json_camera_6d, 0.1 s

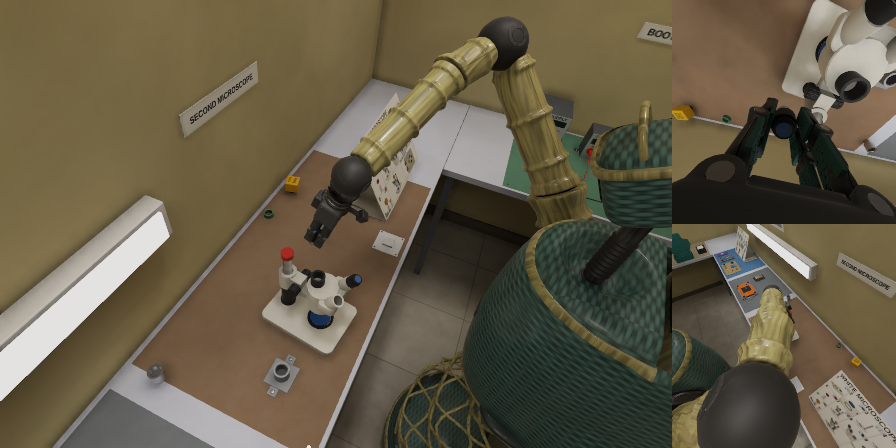R -45 25 1029, -34 55 77, -45 62 -64, 28. Base. Camera 1020, 7 -69 -72
{"arm": {"position": [-0.045, 0.025, 1.029], "rotation": [0.827, 0.562, -0.034, -0.449, 0.622, -0.642], "gripper": 0.028}, "base": [0.000, 0.000, 0.000]}

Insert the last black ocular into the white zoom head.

{"arm": {"position": [-0.015, 0.047, 0.976], "rotation": [0.770, 0.636, 0.053, -0.464, 0.613, -0.639], "gripper": 0.015}, "base": [0.000, 0.000, 0.000]}
